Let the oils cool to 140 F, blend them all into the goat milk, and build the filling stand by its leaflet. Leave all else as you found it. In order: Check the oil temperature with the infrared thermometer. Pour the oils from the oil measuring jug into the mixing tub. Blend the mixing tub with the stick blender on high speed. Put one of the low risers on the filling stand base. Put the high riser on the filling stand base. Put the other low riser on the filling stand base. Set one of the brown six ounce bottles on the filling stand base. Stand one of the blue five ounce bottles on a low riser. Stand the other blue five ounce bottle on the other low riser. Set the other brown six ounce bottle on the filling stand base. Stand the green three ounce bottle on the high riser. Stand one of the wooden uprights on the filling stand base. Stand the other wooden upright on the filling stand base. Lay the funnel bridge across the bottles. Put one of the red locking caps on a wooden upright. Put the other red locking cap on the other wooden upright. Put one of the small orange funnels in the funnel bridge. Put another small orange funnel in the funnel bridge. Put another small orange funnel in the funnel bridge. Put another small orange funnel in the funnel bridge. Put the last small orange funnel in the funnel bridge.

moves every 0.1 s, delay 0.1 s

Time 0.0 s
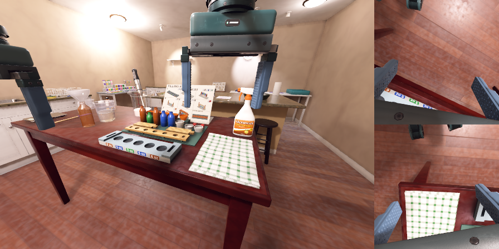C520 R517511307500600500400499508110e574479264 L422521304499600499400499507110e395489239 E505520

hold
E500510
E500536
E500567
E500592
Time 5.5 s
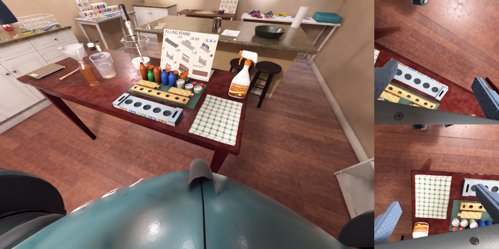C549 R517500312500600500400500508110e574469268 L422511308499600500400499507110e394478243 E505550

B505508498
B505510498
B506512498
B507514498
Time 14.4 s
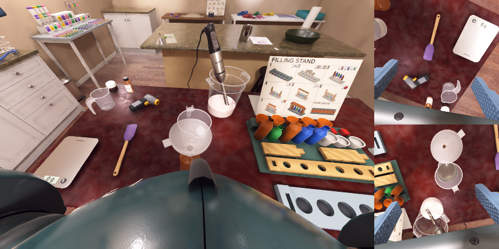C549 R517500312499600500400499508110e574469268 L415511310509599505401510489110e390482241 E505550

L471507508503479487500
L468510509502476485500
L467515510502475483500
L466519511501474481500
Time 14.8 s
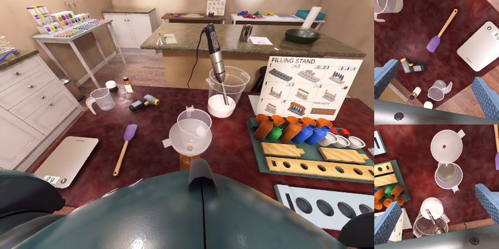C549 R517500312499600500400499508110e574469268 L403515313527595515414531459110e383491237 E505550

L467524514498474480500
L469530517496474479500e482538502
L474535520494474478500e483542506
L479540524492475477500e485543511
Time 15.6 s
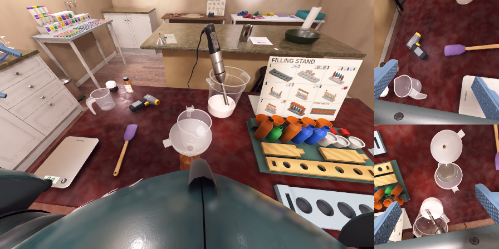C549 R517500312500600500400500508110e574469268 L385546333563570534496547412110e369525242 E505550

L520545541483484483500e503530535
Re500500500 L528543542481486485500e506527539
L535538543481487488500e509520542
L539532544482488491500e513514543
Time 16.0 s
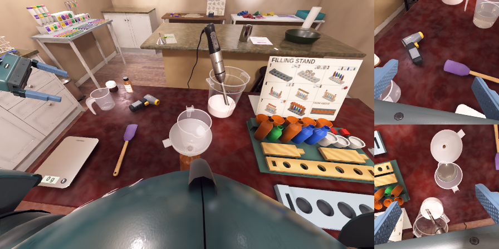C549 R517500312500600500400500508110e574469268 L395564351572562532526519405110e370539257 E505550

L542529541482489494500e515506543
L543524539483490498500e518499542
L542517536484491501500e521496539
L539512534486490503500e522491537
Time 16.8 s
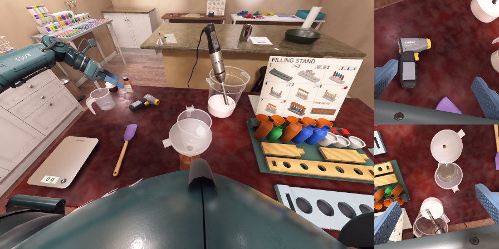C549 R517500312500600500400500508110e574469268 L428578384560576525557482420110e389535295 E505550

L513492525498489510500e520479517
L509489522499490510500e519481514
L507487520501491509500e518479513
L504486518502492507500e516480510
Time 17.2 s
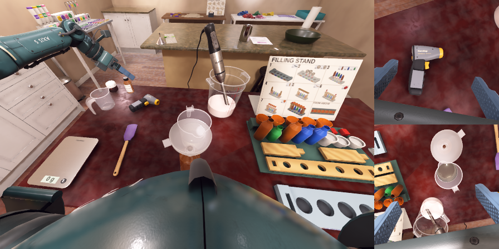C549 R517500312500600500400500508110e574469268 L432575393545584531569489429110e396529300 E505550

L502486514502493506500
L501487512502494506500
L501490509502495505500
L500492507501497503500
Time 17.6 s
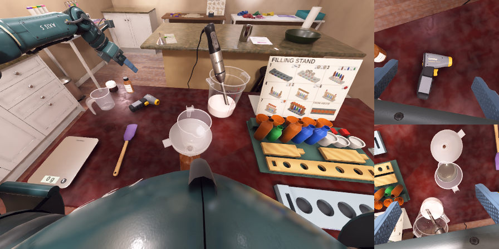C549 R517500312500600500400500508110e574468268 L433569399534586538577498436110e402522304 E505550

L500496504501498501500e504494501
L500498502
hold
hold
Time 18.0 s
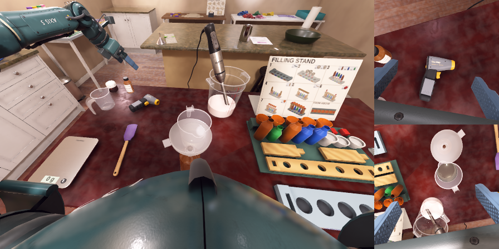C549 R517500312500600500400500508110e574469268 L433567401531586540579500438110e404519304 E505550

hold
R501502502499503502482
R502505504497506503500
R504509507495510506500
R505512511494514509500
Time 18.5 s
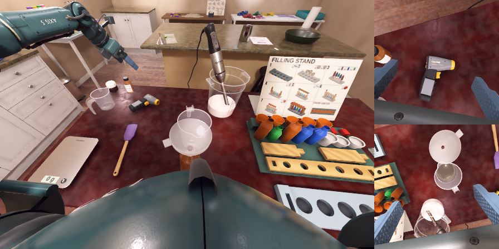C549 R517501313497600499401498513100e575469269 L433567401531586540579500438110e403519304 E505550

R506515514492518511500
R507516515490521512500
R507517517490522513500e520512507
R507517517490522513500e521512505
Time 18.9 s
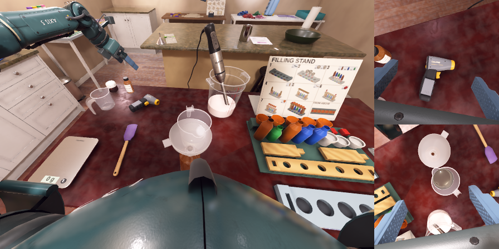C549 R520507318480597489409486539092e582474273 L433567401531586540579500438110e403519304 E505550

R507516517490522513500e522513505
R507516518490522513500e522514504
R507516518491522513500e522514503
R507516518491522513500e522514501
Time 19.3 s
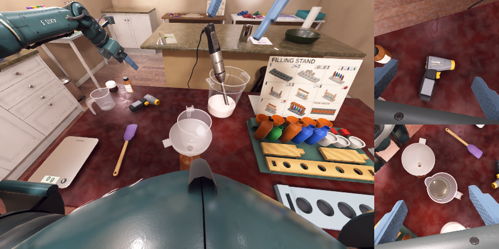C549 R523514326457589485431478569092e591479276 L433567401531586540579500438110e403519304 E505550

R507515519490522513500
R508516520490522513500
R508515520490522513500e525523502
R508515519490522513500
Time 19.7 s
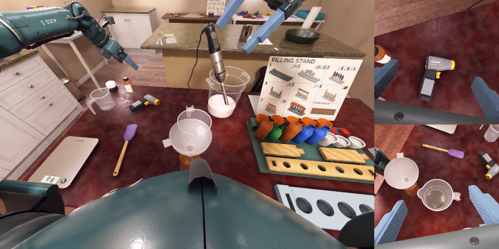C549 R526521335436577491462480590092e600486276 L433567401531586540579500438110e403519304 E505550

R509515520491522513500
R508515520491522512500
R508513518492519511500e517519498
R507511516493516510500e515518499
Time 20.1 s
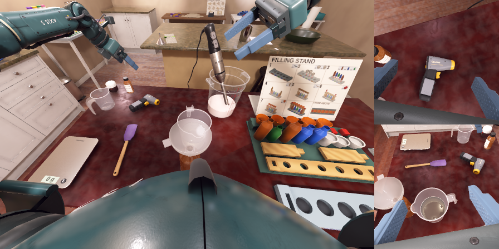C549 R529528344422562504498490599092e609495276 L433567401531586540579500438110e403519304 E505550

R505508512495512507500
R503505507497508504500
R501502503498504502500
hold
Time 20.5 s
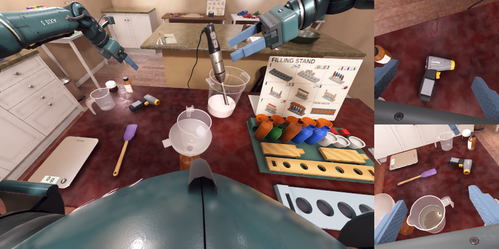C549 R532532349417554515517499599092e614500275 L433567401531586540579500438110e403519304 E505550

hold
hold
L500507500500500501472
L501515500
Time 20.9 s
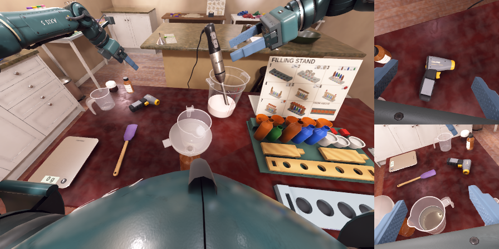C549 R532532349417554515518500598092e614500275 L433567401531586540579500438109e403519304 E505550

L501528499500501500500
L502538499
L502548499500501500500
L503553500500501501500
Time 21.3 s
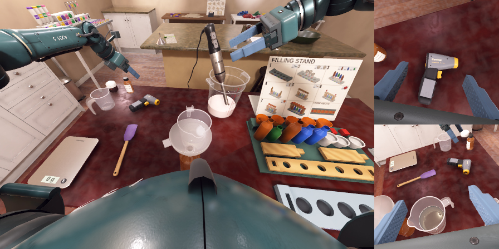C549 R532532349417554515518500598092e614500275 L434581400531586539578500437082e403524305 E505550

L503551500500501501500
L503544499
L501531499500501500500
L501519499
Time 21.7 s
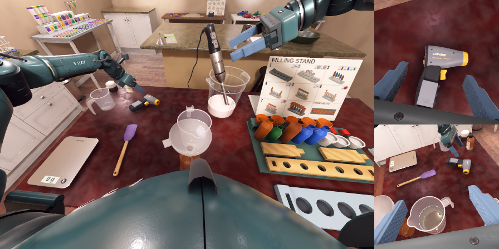C549 R532532349417554515518500598092e614500275 L435602400531587538577500436082e404534307 E505550

L501509500
L500503500
hold
hold
L501504500
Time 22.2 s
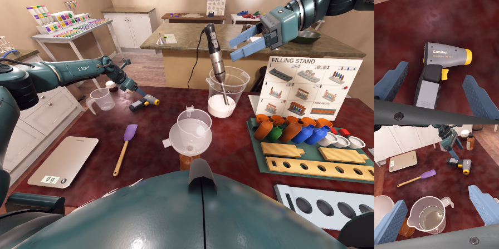C549 R532532349417554515518500598092e614500275 L435605400532587538577500436082e405537307 E505550

L501510500
L502518501
L502523501500501500500
L501525501
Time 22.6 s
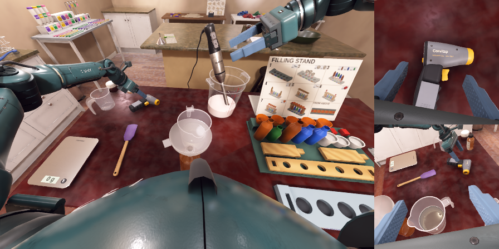C549 R532532349417554515518500598092e614500275 L436609400532587538576500436082e406540308 E505550

L501523501
L500521500
L499519500
L500514500
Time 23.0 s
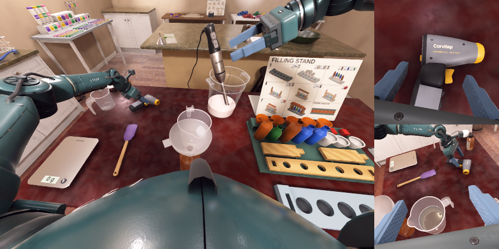C549 R532532349417554515518500598092e614500275 L436620400532587538576500435082e409546309 E505550

L500509500500500500461
L500505500
hold
hold
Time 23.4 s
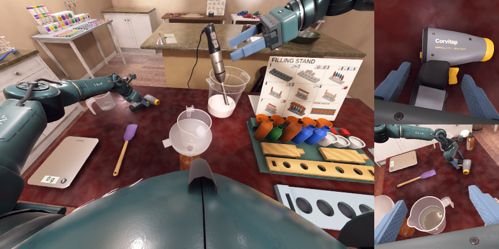C549 R532532349417554515518500598092e614500275 L436624401533587538576500435072e411549310 E505550

hold
hold
L500499500
L500494500
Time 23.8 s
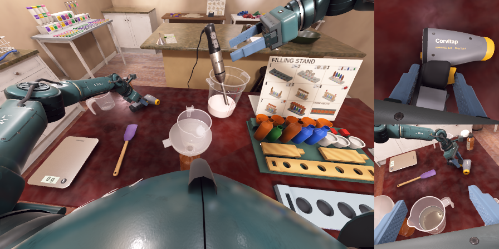C549 R532532349417554515518500598092e614500275 L436624401533587538576500435051e411549310 E505550

L501488499
L504478497502502501490e489479497
L510471494504504503500
L518463490508507505500
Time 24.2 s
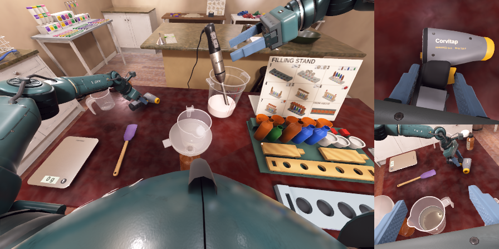C549 R532532349417554515518500598092e614500275 L437619400532587538575501434051e408545309 E505550

L526460486511511507500
L533459481514514508500
L539460477516516509500e486471487
L542459476516517510500e488480488
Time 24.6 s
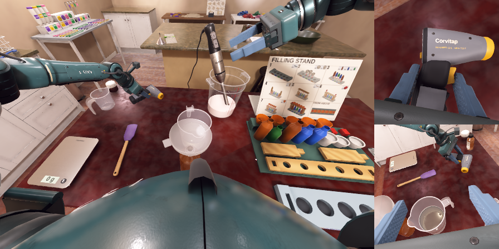C549 R532532349417554515518500598092e614500275 L447603394530583548564520425050e401529305 E505550

L541459477517517511500e494480491
L541459477517517511500
L542460476517517511500
L542460476517517511500
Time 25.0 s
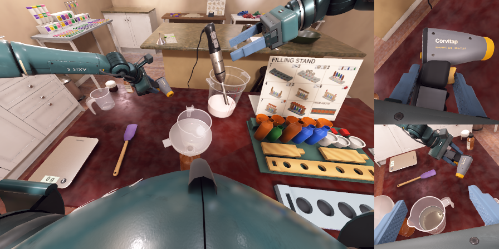C549 R532532349417554515518500598092e614500275 L465585384531574560538549421050e398519300 E505550

L541462476517517511500
L542464476518518511500
L543466475518518511500e510486502
L544470474519518511500e515485504
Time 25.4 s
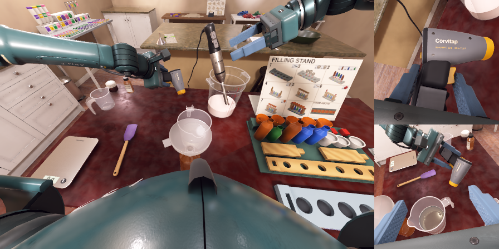C549 R532532349417554515518500598092e614500275 L485566372538560571504575434050e401511300 E505550

L544473474518517511500e517486506
L540477476517516510500e517488506
L533481480514514508500e516489504
L524486486510510506500
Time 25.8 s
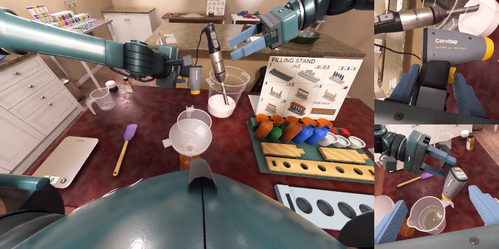C549 R532532349417554515518500598092e614500275 L501556362546549574480587455050e407506302 E505550

R500500500 L515490491506506504500
L507495495503503502500
hold
hold
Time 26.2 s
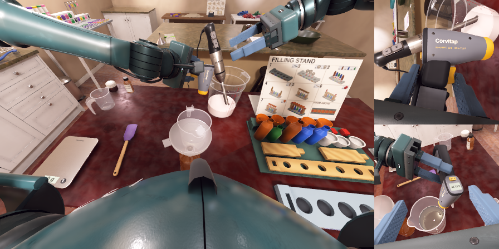C549 R532532349417554515518500598092e614500275 L509552358551544574470589467050e411503303 E505550

hold
hold
hold
hold
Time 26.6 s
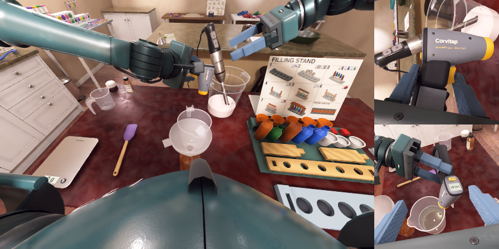C549 R532532349417554515518500598092e614500275 L509552358551544574470590467050e411503302 E505550

hold
hold
hold
hold
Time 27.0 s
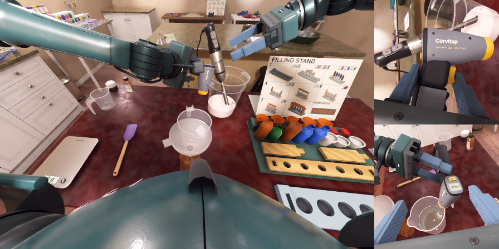C549 R532532349417554515518500598092e614500275 L509552358551544574470590467050e411503302 E505550

hold
hold
hold
hold
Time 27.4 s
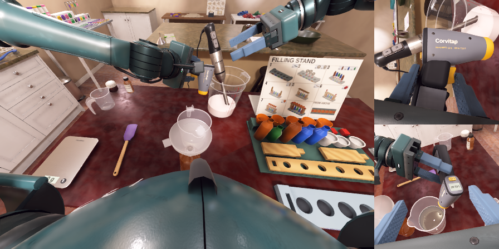C549 R532532349417554515518500598092e614500275 L509552358551544574470590467050e411503302 E505550

hold
hold
hold
hold
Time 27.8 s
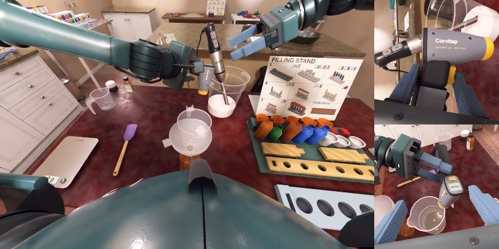C549 R532532349417554515518500598092e614500275 L509552358551544574470590467050e411503302 E505550

hold
hold
hold
hold
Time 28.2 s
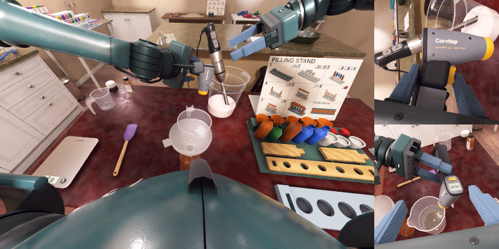C549 R532532349417554515518500598092e614500275 L509552358551544574470590467050e411503302 E505550

hold
hold
hold
hold
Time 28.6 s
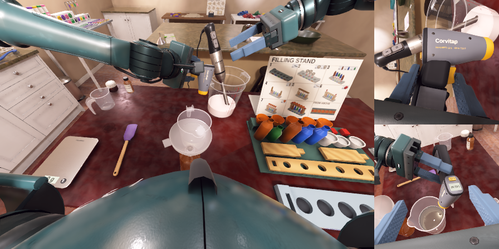C549 R532532349417554515518500598092e614500275 L509552358551544574470590467050e411503302 E505550

hold
hold
hold
hold
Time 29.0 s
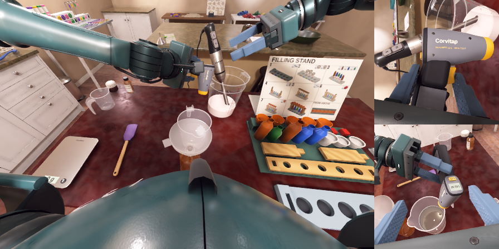C549 R532532349417554515518500598092e614500275 L509552358551544574470590467050e411503302 E505550

hold
hold
hold
hold
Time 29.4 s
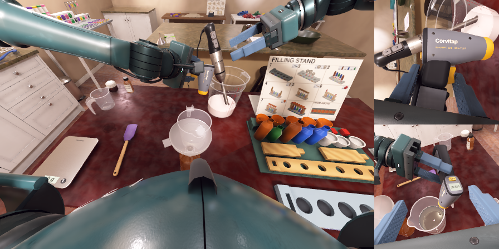C549 R532532349417554515518500598092e614500275 L509552358551544574470590467050e411503302 E505550

hold
hold
hold
hold
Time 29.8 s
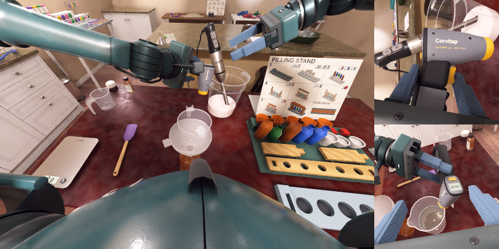C549 R532532349417554515518500598092e614500275 L509552358551544574470590467050e411503302 E505550

hold
hold
hold
hold
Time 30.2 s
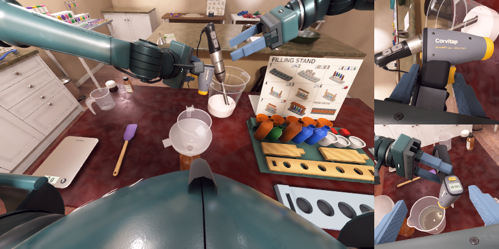C549 R532532349417554515518500598092e614500275 L509552358551544574470590467050e411503302 E505550

hold
hold
hold
hold
